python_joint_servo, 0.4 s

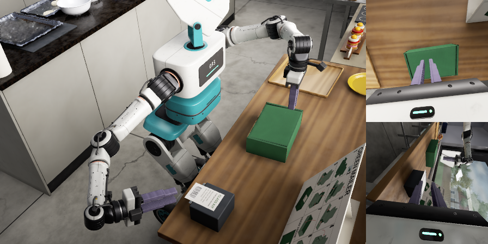R joints 140 107 -133 51 -26 108 -7, 320 -568 928, 51 84 -19, 10 16 98, 28. L joints 113 2 -90 57 -71 103 -117, 510 -5 998, 0 0 -100, 11 -99 0, 16. Torso joints 241. Base. Camera 833 -1143 1869, -47 61 -63, 83 55 -8
right.servo_j([2.441, 1.859, -2.320, 0.888, -0.452, 1.884, -0.122])
right.gripper.move(0.028)
left.servo_j([1.965, 0.030, -1.571, 0.995, -1.243, 1.790, -2.034])
left.gripper.move(0.016)
torso.move(0.241)
base.move(0.000, 0.000, 0.000)

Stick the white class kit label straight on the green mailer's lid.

right.servo_j([2.502, 1.893, -2.510, 0.948, -0.363, 1.799, -0.212])
